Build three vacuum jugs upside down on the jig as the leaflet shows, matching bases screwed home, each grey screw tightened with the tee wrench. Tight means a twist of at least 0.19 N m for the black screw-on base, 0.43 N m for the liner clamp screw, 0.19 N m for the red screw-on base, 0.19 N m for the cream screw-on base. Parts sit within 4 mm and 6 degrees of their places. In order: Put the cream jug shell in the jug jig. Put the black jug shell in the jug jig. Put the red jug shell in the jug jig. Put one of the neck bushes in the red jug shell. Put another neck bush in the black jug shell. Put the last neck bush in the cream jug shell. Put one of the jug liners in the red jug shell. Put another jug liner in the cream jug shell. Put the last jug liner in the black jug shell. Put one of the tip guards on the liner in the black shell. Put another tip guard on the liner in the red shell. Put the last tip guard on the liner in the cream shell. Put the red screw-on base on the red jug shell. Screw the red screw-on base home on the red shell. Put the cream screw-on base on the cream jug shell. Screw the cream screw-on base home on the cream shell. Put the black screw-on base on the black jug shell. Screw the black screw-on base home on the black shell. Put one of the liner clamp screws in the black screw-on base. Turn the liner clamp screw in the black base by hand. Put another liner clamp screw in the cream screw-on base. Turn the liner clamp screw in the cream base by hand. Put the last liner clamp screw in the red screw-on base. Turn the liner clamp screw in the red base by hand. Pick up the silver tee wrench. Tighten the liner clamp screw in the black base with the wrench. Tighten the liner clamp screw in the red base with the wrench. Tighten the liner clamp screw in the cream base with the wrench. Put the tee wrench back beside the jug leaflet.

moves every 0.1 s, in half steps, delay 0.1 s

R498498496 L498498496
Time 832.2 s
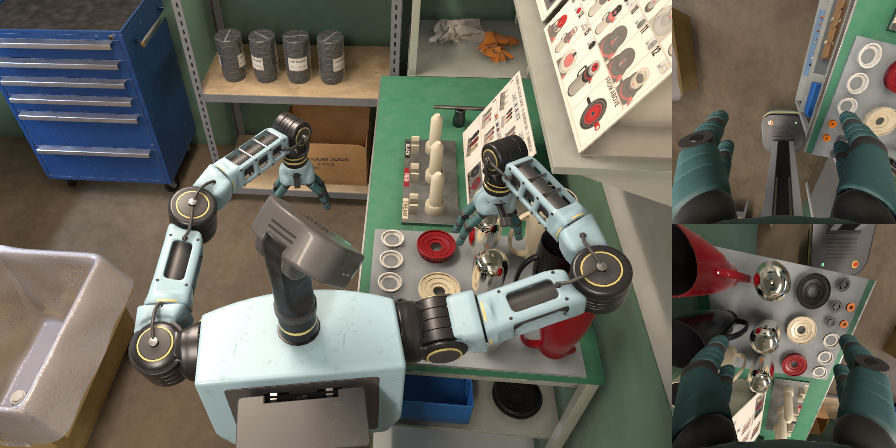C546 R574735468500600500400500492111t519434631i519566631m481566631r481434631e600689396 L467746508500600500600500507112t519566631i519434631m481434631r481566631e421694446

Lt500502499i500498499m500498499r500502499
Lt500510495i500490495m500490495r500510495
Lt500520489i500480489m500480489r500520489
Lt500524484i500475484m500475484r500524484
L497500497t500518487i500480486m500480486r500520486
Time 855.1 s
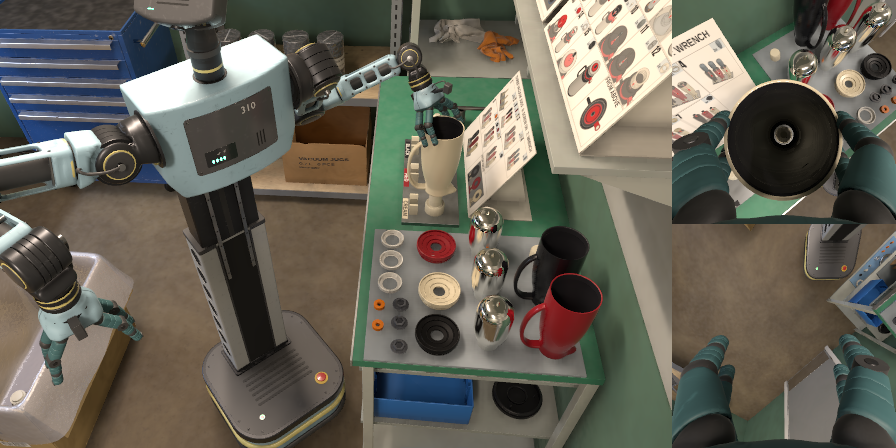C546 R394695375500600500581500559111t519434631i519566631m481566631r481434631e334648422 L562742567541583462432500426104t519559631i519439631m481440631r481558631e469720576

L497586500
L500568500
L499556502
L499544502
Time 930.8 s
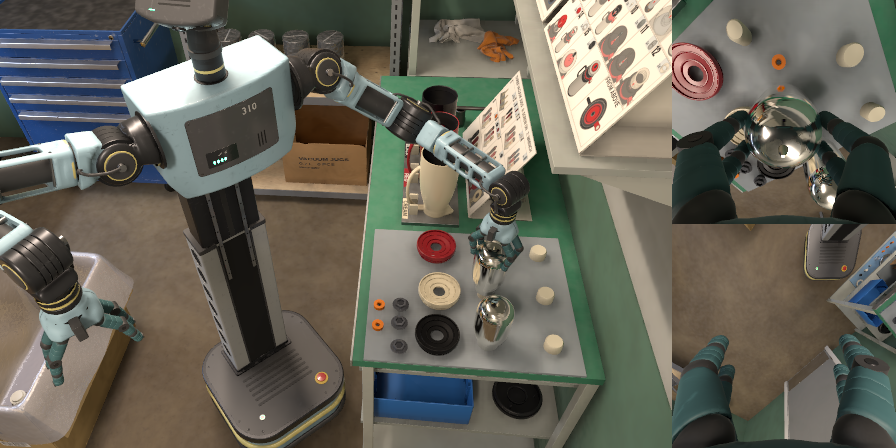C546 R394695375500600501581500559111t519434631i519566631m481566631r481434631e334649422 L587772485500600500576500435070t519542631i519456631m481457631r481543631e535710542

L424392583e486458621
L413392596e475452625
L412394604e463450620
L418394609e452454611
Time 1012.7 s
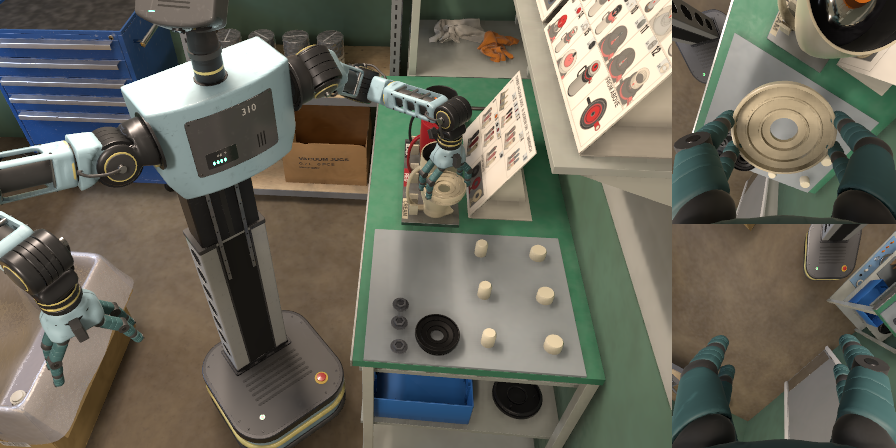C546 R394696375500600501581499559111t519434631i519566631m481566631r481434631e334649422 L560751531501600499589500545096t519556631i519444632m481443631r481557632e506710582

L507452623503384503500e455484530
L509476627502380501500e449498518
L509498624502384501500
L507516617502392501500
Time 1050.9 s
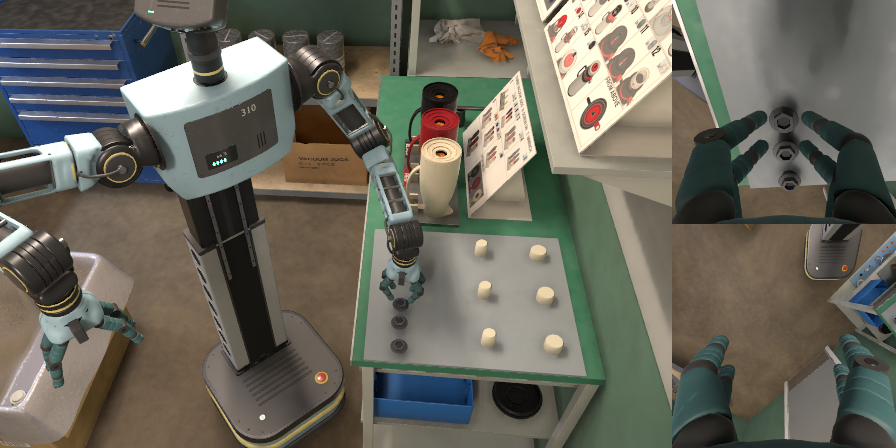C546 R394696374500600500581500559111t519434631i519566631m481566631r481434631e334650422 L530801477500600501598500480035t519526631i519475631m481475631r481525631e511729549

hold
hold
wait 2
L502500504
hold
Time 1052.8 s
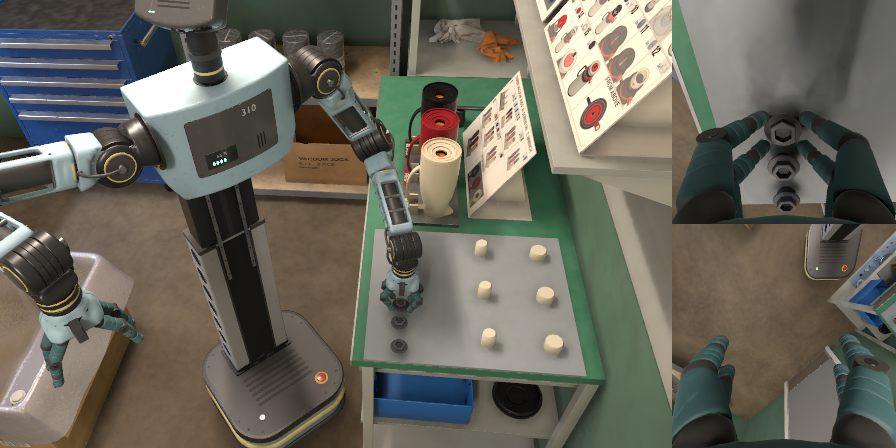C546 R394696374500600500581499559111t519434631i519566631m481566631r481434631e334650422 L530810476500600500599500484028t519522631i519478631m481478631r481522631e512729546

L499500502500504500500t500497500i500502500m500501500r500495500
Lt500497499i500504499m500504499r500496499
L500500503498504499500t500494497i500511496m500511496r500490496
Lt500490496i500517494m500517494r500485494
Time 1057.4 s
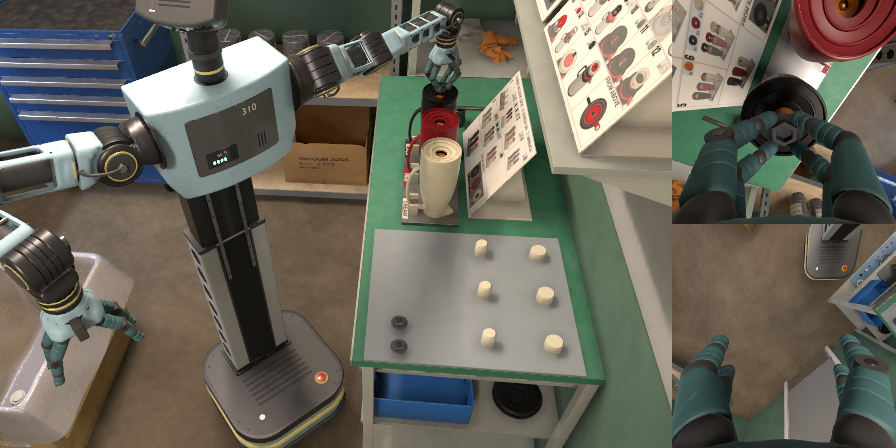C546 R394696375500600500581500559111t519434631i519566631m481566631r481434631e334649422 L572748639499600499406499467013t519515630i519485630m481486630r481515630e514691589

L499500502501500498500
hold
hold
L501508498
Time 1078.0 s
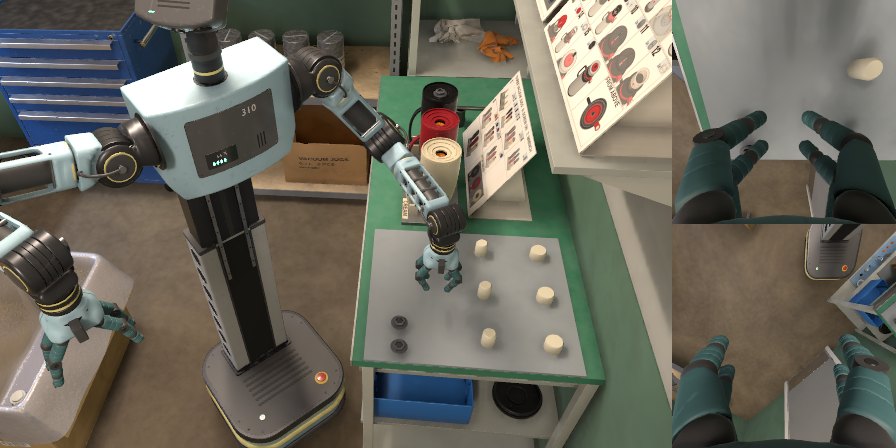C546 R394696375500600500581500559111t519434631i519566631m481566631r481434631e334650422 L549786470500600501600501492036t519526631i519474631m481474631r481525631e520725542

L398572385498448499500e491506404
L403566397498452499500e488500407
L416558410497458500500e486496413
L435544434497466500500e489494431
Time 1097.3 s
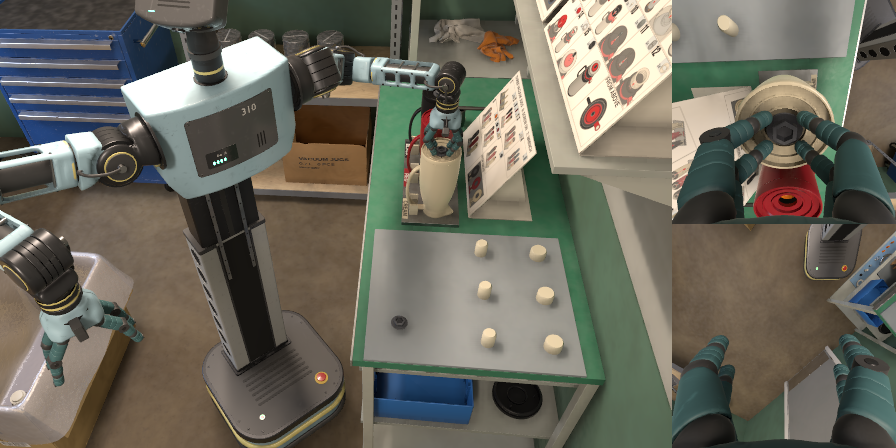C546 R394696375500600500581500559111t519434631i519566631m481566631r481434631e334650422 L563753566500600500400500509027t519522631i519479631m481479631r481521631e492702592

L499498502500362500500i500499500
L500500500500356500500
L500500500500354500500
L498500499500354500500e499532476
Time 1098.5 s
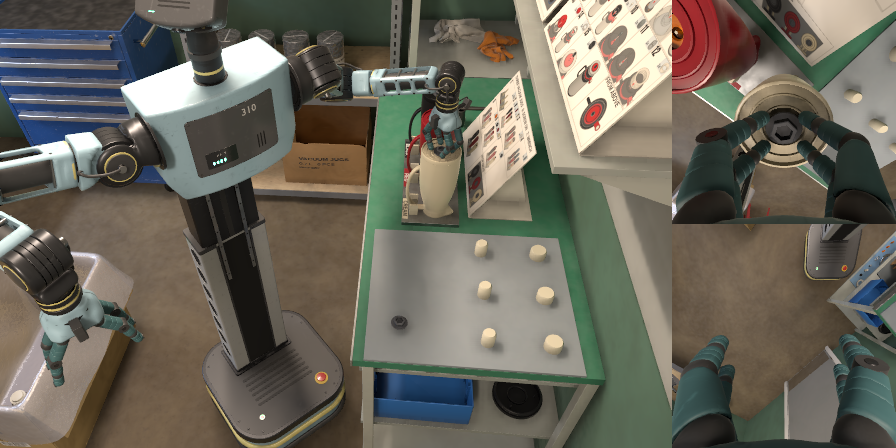C546 R394696375500600500581500559111t519434631i519566631m481566631r481434631e334650422 L563753566500600500567500426029t519523631i519477631m481477631r481523631e491712586

L500500500500360500500t500496500i500504500m500505500r500496500
L500500500500396500500
L499502502500440500500t500496500i500504500r500496500
L499502502502474501500t500496500i500504500m500505500r500496500e500496503
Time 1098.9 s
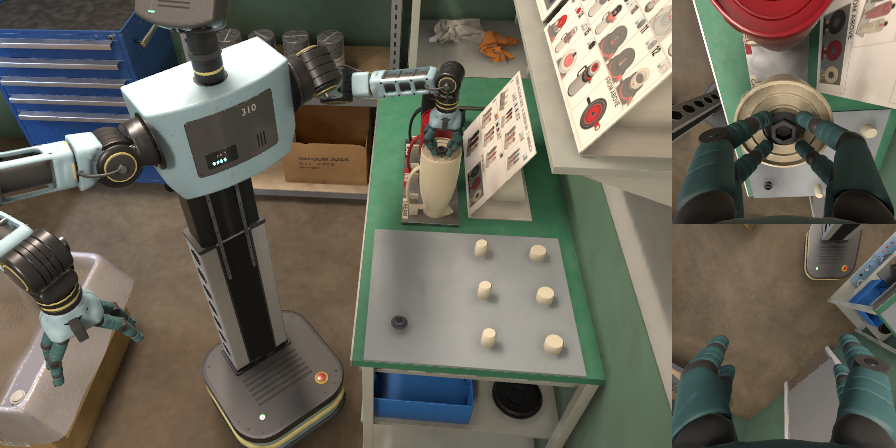C546 R394696375500600500581500559111t519434631i519566631m481566631r481434631e334650422 L563753566500600500599500487023t519519631i519480631m481481631r481520631e491713585

L499502502502496501500t500496500i500504500m500504500r500496500
L499502502500542500500t500496500i500504500m500505500r500496500
L499502502500588500500t500496500i500504500m500505500r500496500
L499502502500626500500t500498500i500504500m500505500r500496500
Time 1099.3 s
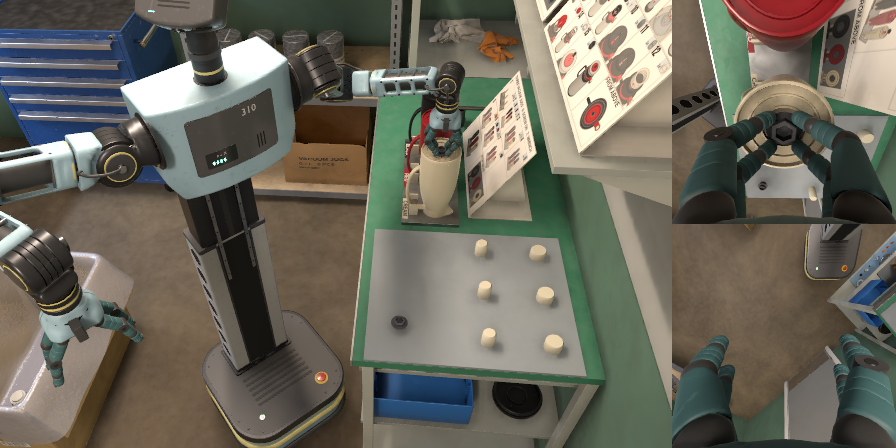C546 R394696375500600500581500559111t519434631i519566631m481566631r481434631e334650422 L563753566500600500598500482015t519515631i519484631m481485631r481516631e491712586

L500502500500642500500t499501500i500499500m500499500r500496500
L502502501498648499500t499497499i500504499m500504498r500497499e502458525
L502502501497650500500t499493497i500510496m500510495r500491496e500484510
L500502503497650500500t500489496i500516493m500517493r500485493e499490507
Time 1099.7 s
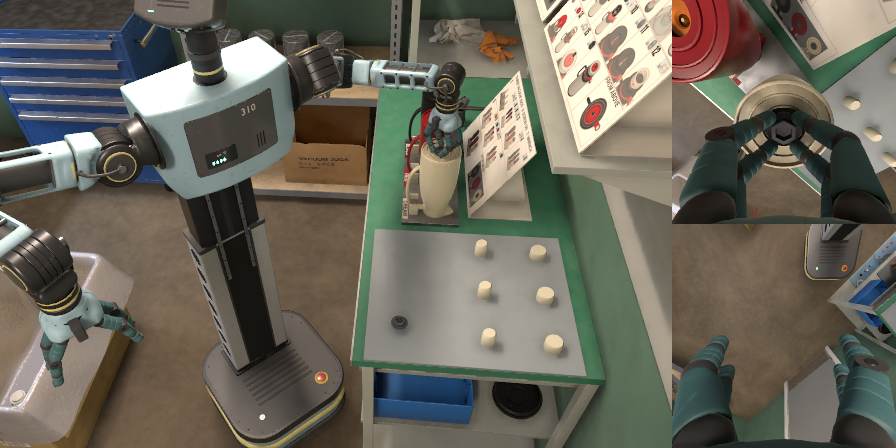C546 R393696375500600500581499559111t519434631i519566631m481566631r481434631e334650422 L563753566500600500558500419015t519515631i519484631m481485631r481514631e492704591

L499502502500650500500i500517493m500518493e500500500
L500502500500650500500e499498502
L500502500500650500500e498502499
L502502501500650500500e500504497
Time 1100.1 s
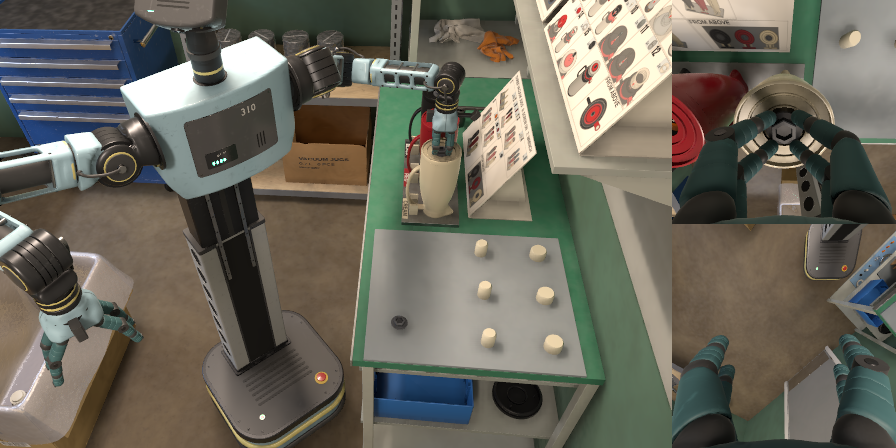C546 R393696375500600500581500559111t519434631i519566631m481566631r481434631e334650422 L563753566500600500479500402015t520515631i519484631m481486631r481514631e492703592

L502502501500650500500e500500500
L500502500500650500500e500506497
L500502500499650502500e500494503
L500502500499648502500
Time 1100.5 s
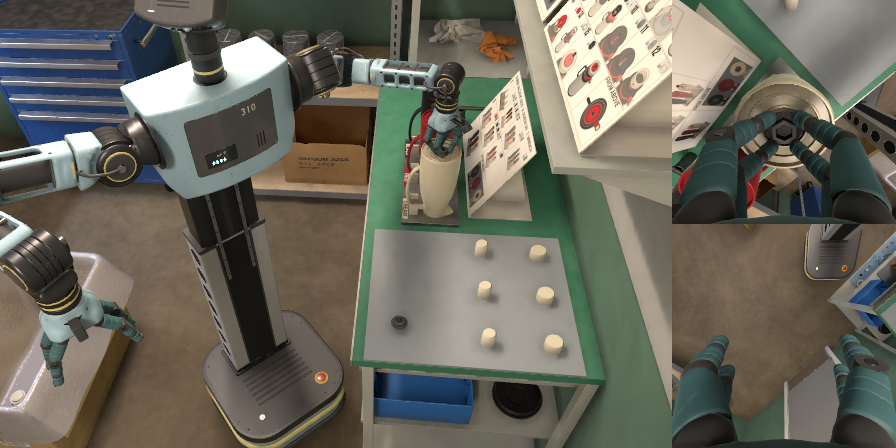C546 R393696375500600500581500559111t519434631i519566631m481566631r481434631e334650422 L563754566500600501413500450015t520515631i519484631m481486631r481514631e491704591

L500502500499642502500m500516493
L500502500500604500500t499493497i500511495m500511495r500490496
L500500500500560500500t499501500i500501499m500500499r500500499
L500496500t499507500i500494500m500492500r500507500
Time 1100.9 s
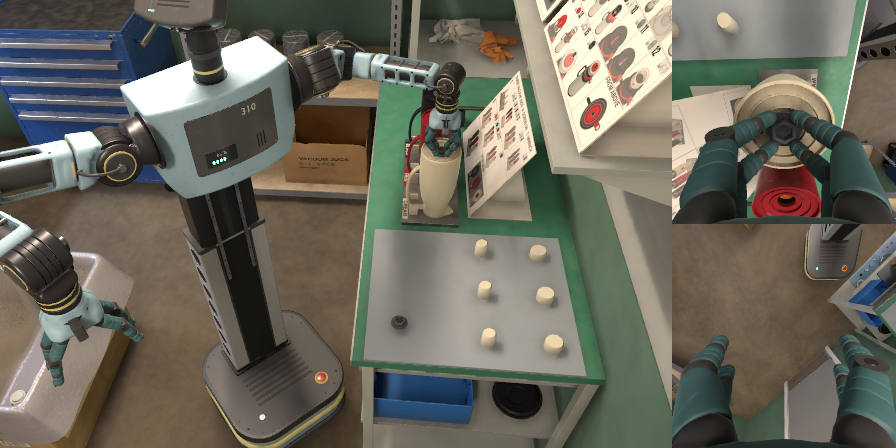C546 R393696375500600500581500559111t519434631i519566631m481566631r481434631e334650422 L563754566500600500402500519015t520515631i519484631m481486631r481514631e492699594

L500490500t499508500i500493500m500491500r500509500
L500474500i500493501m500490501
L500462500m500495500e502500501
L497466500i500499500m500499500r500501500
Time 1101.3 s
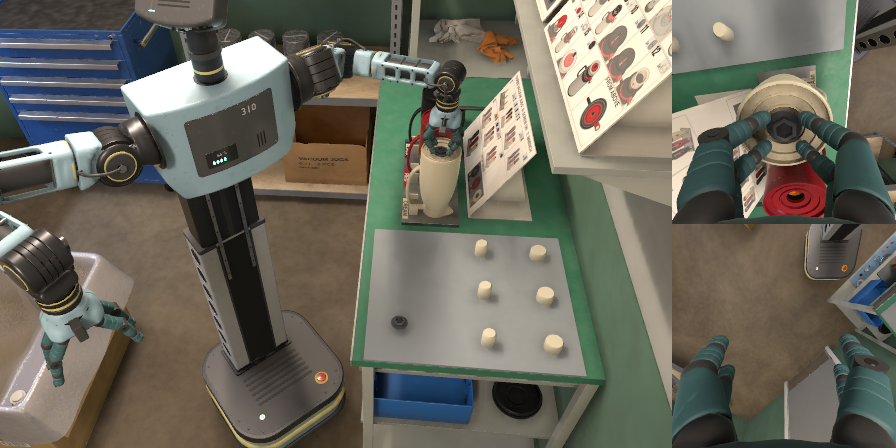C546 R394696375500600500581500559111t519434631i519566631m481566631r481434631e334650422 L564751566500600500403500525029t519523631i519478631m481477631r481522631e492698594

L497478500
hold
hold
hold
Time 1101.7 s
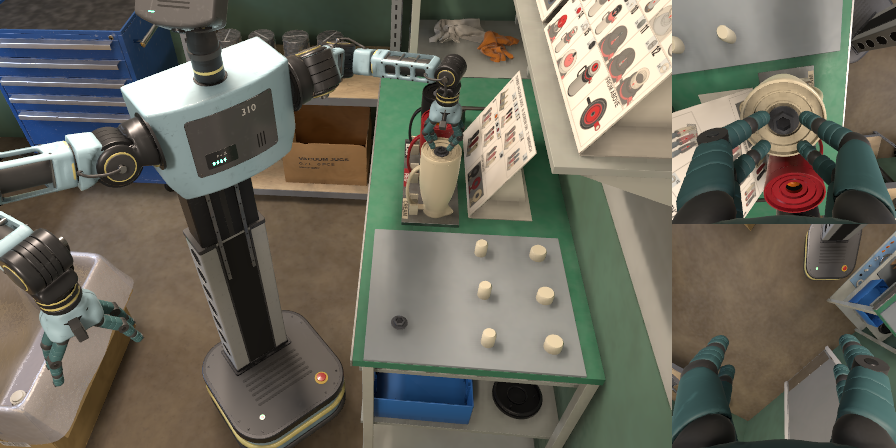C546 R394696375500600500581500559111t519434631i519566631m481566631r481434631e334650422 L563748566500600500403500525029t519523631i519478631m481477631r481523631e492698594

hold
L494492485t500502500i500497500m500497500r500503500
L488484464500498500500
L476476426500494500500
L464476393500490500500
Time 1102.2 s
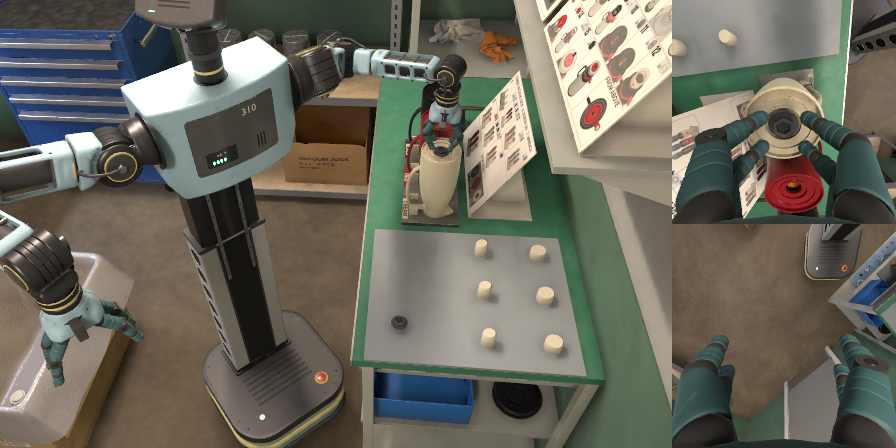C546 R394696375500600500581500559111t519434631i519566631m481566631r481434631e334650422 L562746563500600501403500524033t519525631i519475631m481475631r481525631e493698594

L453498368500488500500
L449528357499488502500
L448560356497488500500
L450580360497488500500e554526466
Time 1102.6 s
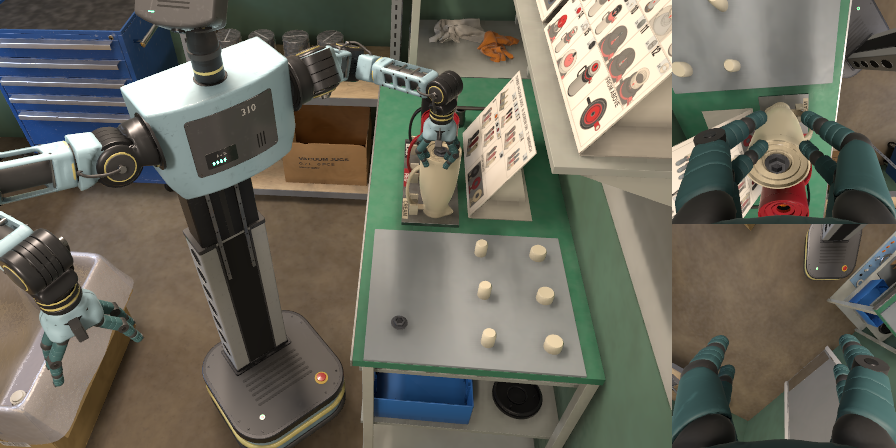C546 R393696375500600500581500559111t519434631i519566631m481566631r481434631e334650422 L555747542500600501402500518034t519525631i519475631m481474631r481526631e497699592

L450590363497488500500
L451592364497488500500
L451594364497488500500e572536438
L450594366497488500500e565548424
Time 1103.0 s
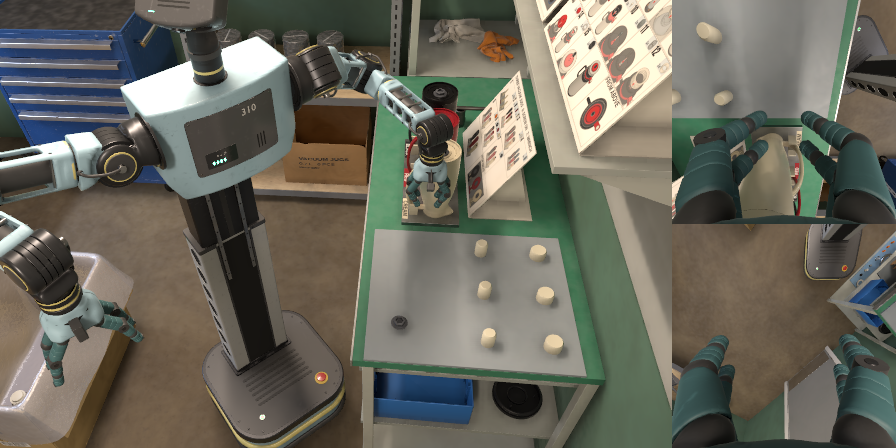C546 R394696375500600500581500559111t519434631i519566631m481566631r481434631e334650422 L548761520500600502401500511034t519525631i519475631m481474631r481526631e508703586

L450594366496488499500e547564409
L452594367496488499500e526578397
L451594364496488499500e503588386
L450594363496488499500e487590378
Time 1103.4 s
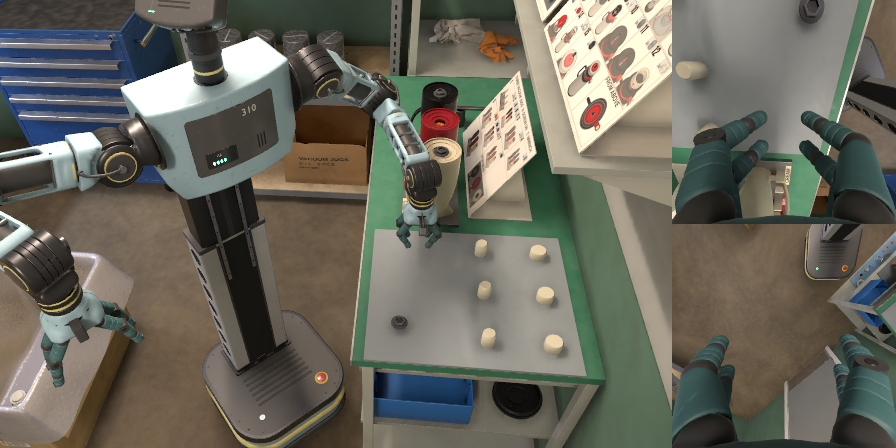C546 R394696375500600500581500559111t519434631i519566631m481566631r481434631e334650422 L540777498500600502400500504034t519525631i519475631m481474631r481526631e517712572

L451594361496488499500e476582372
L450592363497488500500e480564370
L452584372497490500500e491542379
L458574388496492499500e505520393
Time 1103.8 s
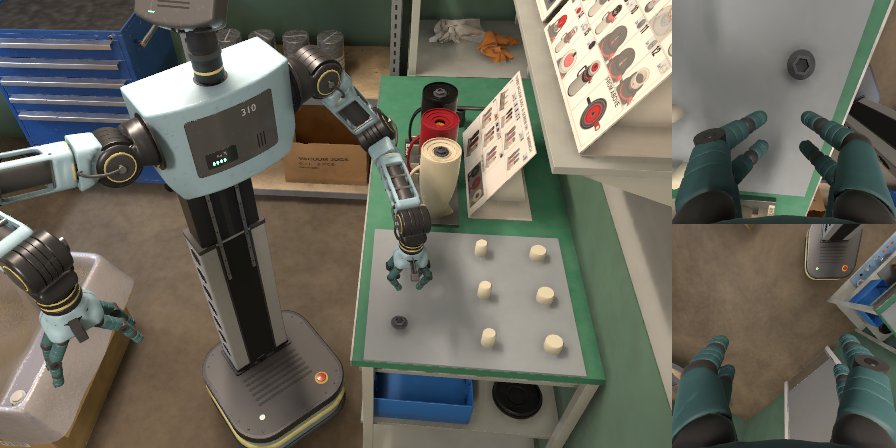C546 R394696375500600500581500559111t519434631i519566631m481566631r481434631e334650422 L533792477499600501400499496034t519525631i519475631m481474631r481526631e515726552

L469556415496494499500e513504418
L479538444e516496443
L489522470e514494467
hold
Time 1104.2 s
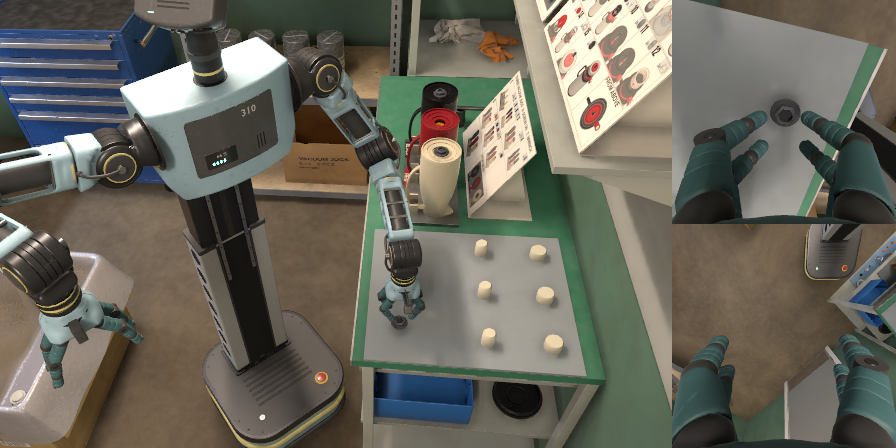C546 R393696374500600500581500559111t519434631i519566631m481566631r481434631e334650422 L528801463500600501400500493034t519525631i519475631m481474631r481526631e516728537

hold
hold
hold
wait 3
L502500504
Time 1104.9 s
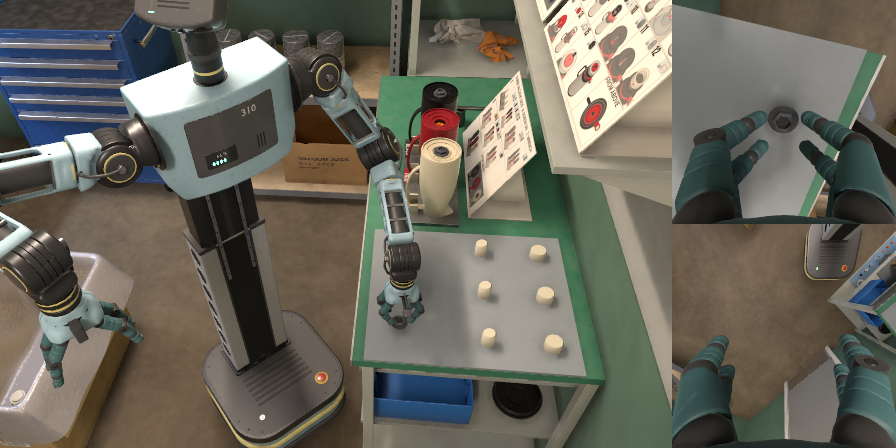C546 R393696374500600501581499559111t519434631i519566631m481566631r481434631e334650422 L528802462500600500400500493034t519525631i519475631m481474631r481526631e517728535

hold
hold
hold
L500508503500496500500
L500518503
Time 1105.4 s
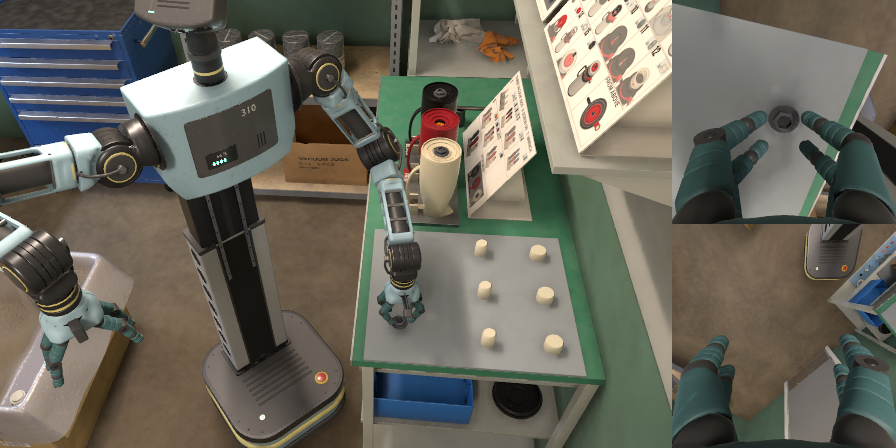C546 R393696374500600501581499559111t519434631i519566631m481566631r481434631e334650422 L528802462500600500400500493034t519525631i519475631m481474631r481526631e517728535

L499530504500494500500
L500538503
L500536503
L500528503t500496500i500505500m500505500r500496500
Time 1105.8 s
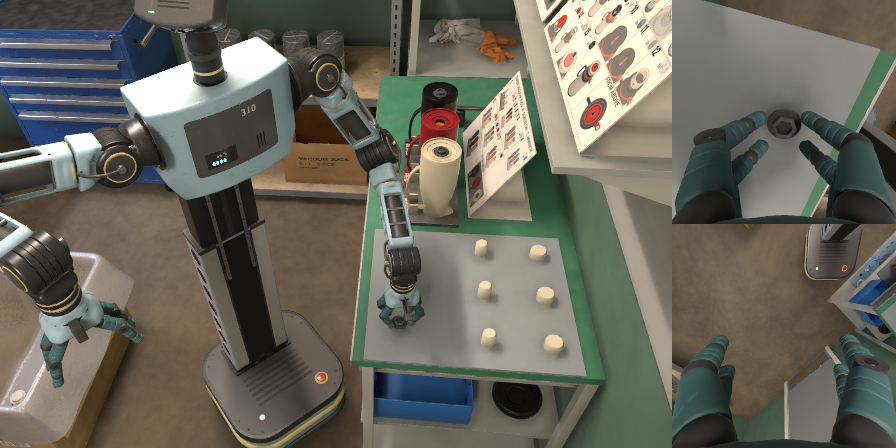C546 R393696374500600501581499559111t519434631i519566631m481566631r481434631e334650422 L528807462499600500400499490034t519525631i519475631m481474631r481526631e516728534

L500516503
L500508503t500496500i500505500m500505500r500496500
L499502502500502500500t500496500i500505500m500505500r500496500
L500500503500504500500t500496500i500502500m500505500r500496500
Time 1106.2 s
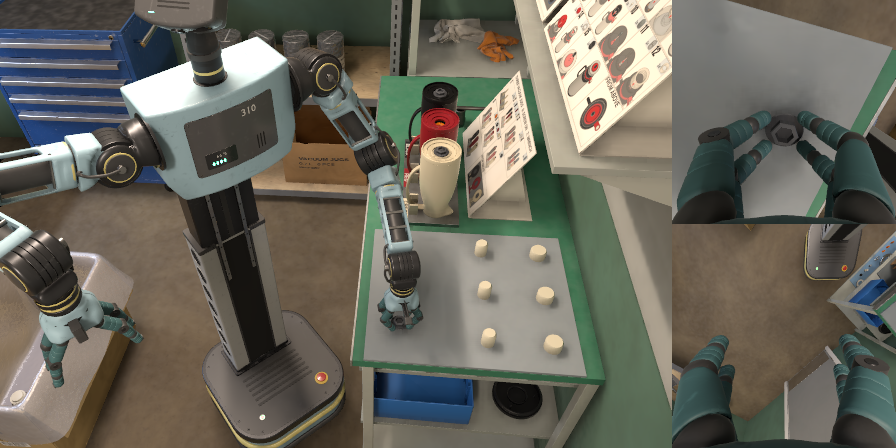C546 R393696374500600501581499559111t519434631i519566631m481566631r481434631e334650422 L528810462500600500400500490026t519521631i519479631m481479631r481522631e515729533

L500500503t500501500i500501500m500501500r500500501
L500500503500504500500t500497499i500507498m500507498r500494499
Lt500496499i500510497m500509497r500492498
Li500509497m500508497
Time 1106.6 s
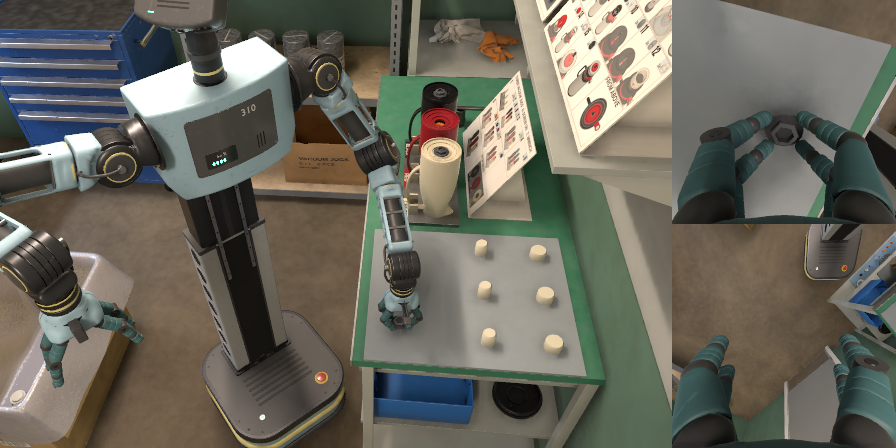C546 R393696374500600501581499559111t519434631i519566631m481566631r481434631e334650422 L528810462500600500400500492023t519520631i519481631m481481631r481520631e516729533

Lt500495499i500507498m500507498r500493498
Lt500495499i500506498m500507498r500494498
Lt500495499i500508498m500507498r500493498
Lt500495498i500509497m500508497r500492497
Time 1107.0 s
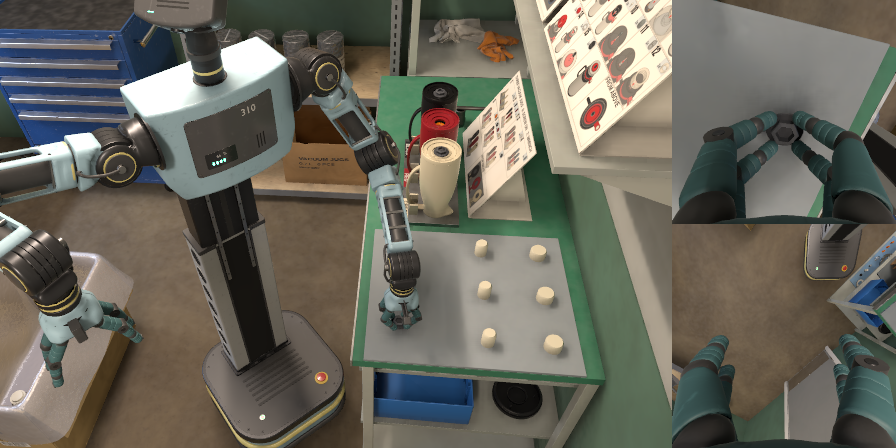C546 R393696375500600501581499559111t519434631i519566631m481566631r481434631e334650422 L528810462500600500400500493015t519516630i519485630m481486630r481516630e516729533

L500494503t500495498i500510497m500509497r500490497
L502476504t500494498i500511496m500511496r500489496
L507452524500480500500m500510496e505496535
L515430557500444500500t499496499i500508497m500508497r500492497e504492571
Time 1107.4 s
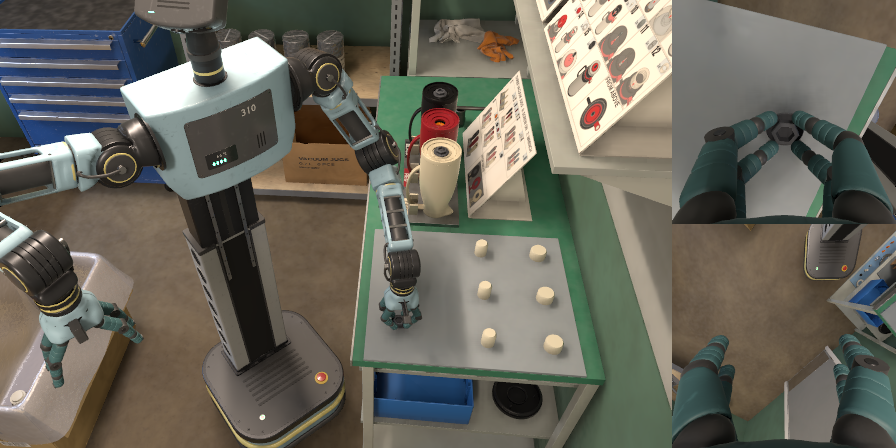C546 R394696374500600501581499559111t519434631i519566631m481566631r481434631e334650422 L528808462500600500400500492014t519516630i519485630m481486630r481516630e516728533

L523418592500410500500t499495498i500510496m500509496r500490496e498488600
L531410614500388500500t499493498i500511496m500511496r500489496e493480616
L535406625500376500500t499492497i500513495m500512495r500487495e486474618
L536406629503372500500e477470613
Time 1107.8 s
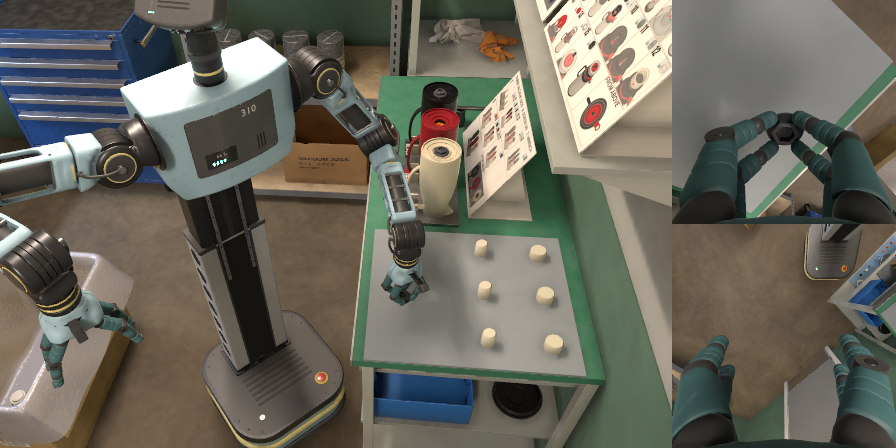C546 R393696375500600501581499559111t519434631i519566631m481566631r481434631e334650422 L531795476500600499415499448014t519516630i519486630m481486630r481516630e516727547

L536406629503372500500e465468606
L536406629504372501500e451472594
L536406629504372501500e453464591
L535406630504372501500e450464583
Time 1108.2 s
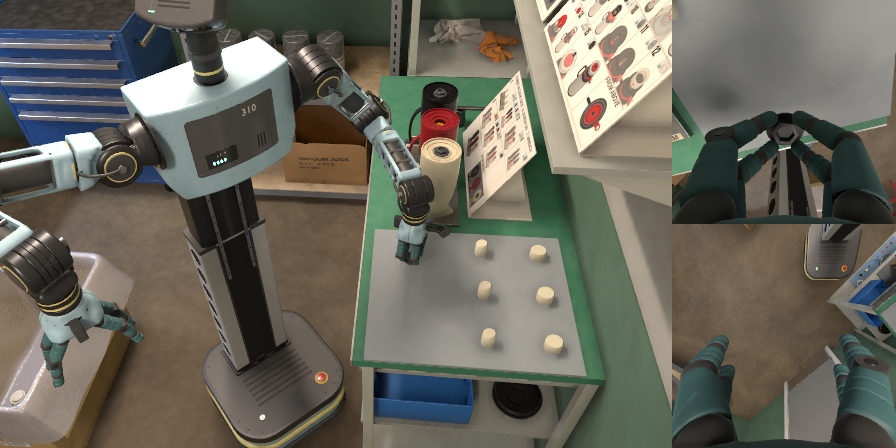C546 R394696375500600501581499559111t519434631i519566631m481566631r481434631e334650422 L537780495500600499470499405014t519516630i519486630m481486630r481516630e511722566

L535406630504372501500e454458578
L535408630503372500500e454454571
L535408627503372500500e450464557
L535410627504372501500e451466550
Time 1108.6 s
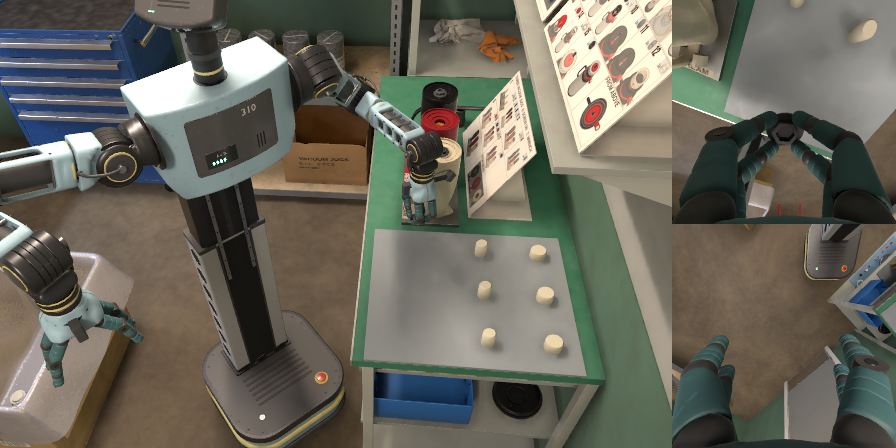C546 R394696375500600501581499559111t519434631i519566631m481566631r481434631e334650422 L543765516500600499539499408014t519516630i519486630m481486630r481516630e502715579

L534410629504370501500e449480533
L534410629503370503500e457476530
L535414630502370501500e465480523
L534422632502372501500e474472525
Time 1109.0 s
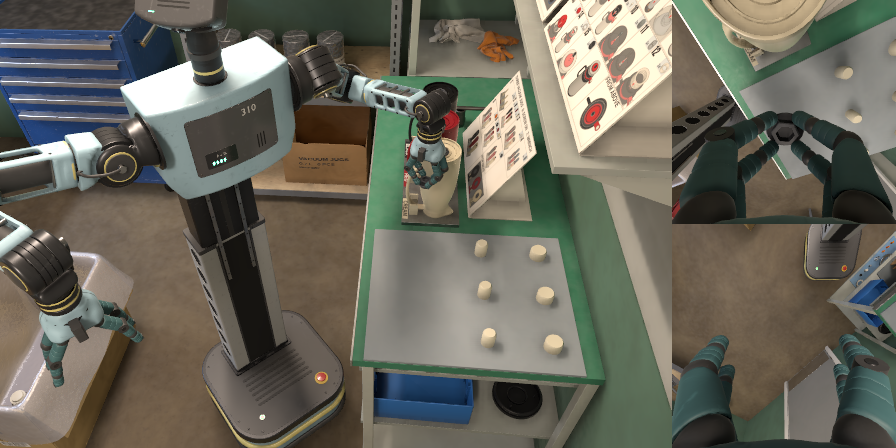C546 R393696375500600501581499559111t519434631i519566631m481566631r481434631e334650422 L549750536500600499590499456014t519516630i519486630m481486630r481516630e494711586

L534438632504372501500e479482516
L534458629503372503500e482478519
L535476627502370501500e484484513
L535490627502370501500
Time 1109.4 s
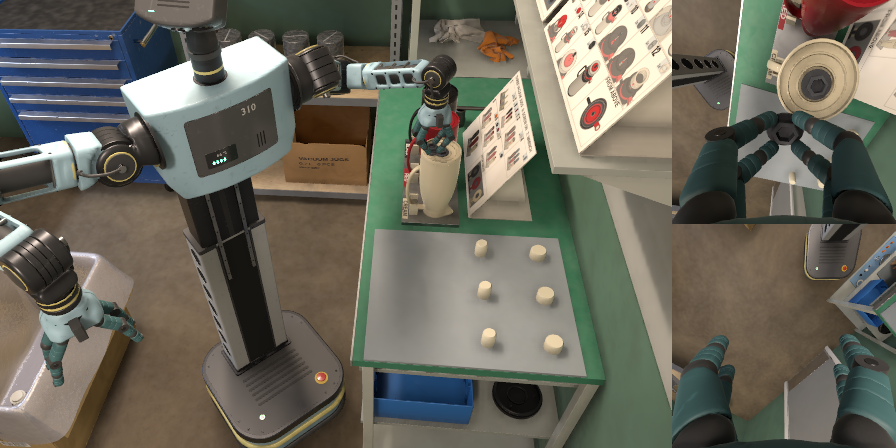C546 R393696375500600500581499559111t519434631i519566631m481566631r481434631e334650422 L555741556500600499597500525014t519516630i519486630m481486630r481516630e490708589

L534496629503370500500
L534498629503372500500e503500500
L532502628503372500500e508490506
L533508626503372500500e515490504
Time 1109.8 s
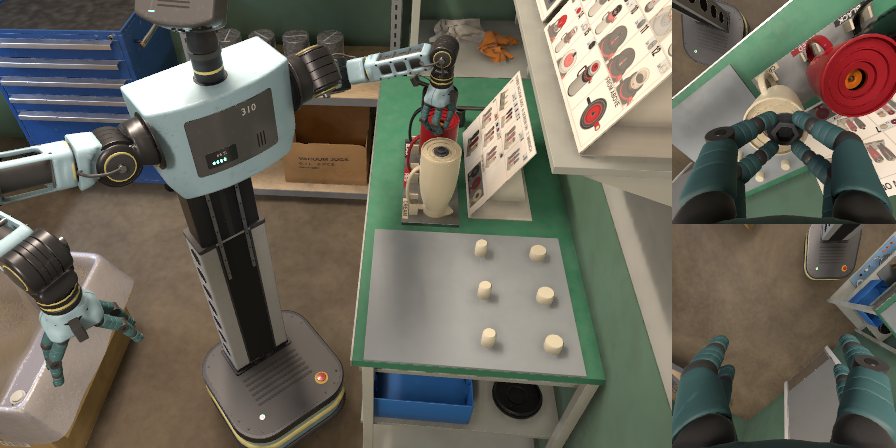C546 R394696375500600500581499559111t519434631i519566631m481566631r481434631e334650422 L560740576500600499557501582014t519516630i519486630m481486630r481516630e489708589

L532520622502376501500
L529536615503384500500
L525544596503404500500
L517542571503428500500
